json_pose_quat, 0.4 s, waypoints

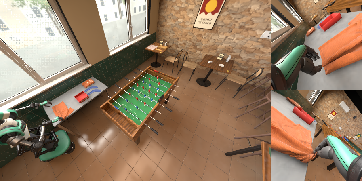R 442 -118 38, 41 0 -91, 91 0 41, 0, tips 4 50 122, 18 49 125, 3 56 130, -12 47 122, -27 49 109. L 421 308 85, 26 -1 -96, -96 1 -26, 23, tips 15 -27 124, 21 -65 125, 4 -65 125, -13 -65 121, -28 -68 110. Base. Camera 796 -1573 1436, 48 46 -74, 64 -76 -6
{"right": {"position": [0.442, -0.118, 0.038], "rotation": [0.152, 0.690, 0.692, 0.149], "gripper": 0.000, "thumb": [0.004, 0.050, 0.122], "index": [0.018, 0.049, 0.125], "middle": [0.003, 0.056, 0.130], "ring": [-0.012, 0.047, 0.122], "little": [-0.027, 0.049, 0.109]}, "left": {"position": [0.421, 0.308, 0.085], "rotation": [0.091, -0.697, 0.705, -0.098], "gripper": 0.023, "thumb": [0.015, -0.027, 0.124], "index": [0.021, -0.065, 0.125], "middle": [0.004, -0.065, 0.125], "ring": [-0.013, -0.065, 0.121], "little": [-0.028, -0.068, 0.110]}, "base": [0.000, 0.000, 0.000]}

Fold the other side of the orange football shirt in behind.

{"right": {"thumb": [0.016, 0.067, 0.116], "index": [0.019, 0.036, 0.120], "middle": [0.005, 0.040, 0.122]}, "left": {"position": [0.437, 0.265, 0.096], "rotation": [0.065, -0.679, 0.727, -0.074], "gripper": 0.014, "thumb": [0.016, -0.037, 0.122], "index": [0.021, -0.060, 0.124], "middle": [0.004, -0.063, 0.124], "ring": [-0.013, -0.066, 0.121], "little": [-0.028, -0.068, 0.109]}}
